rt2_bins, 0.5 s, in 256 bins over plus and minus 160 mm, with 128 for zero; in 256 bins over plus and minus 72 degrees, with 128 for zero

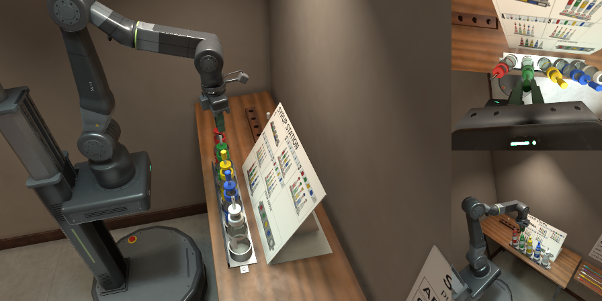R 464 -124 282, 1 0 -100, 16 -99 0, 16. Base. Camera 425 -963 892, 4 76 -65, 98 -15 -11

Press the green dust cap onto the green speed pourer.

0 126 127 128 128 128 128 255 128 128 128
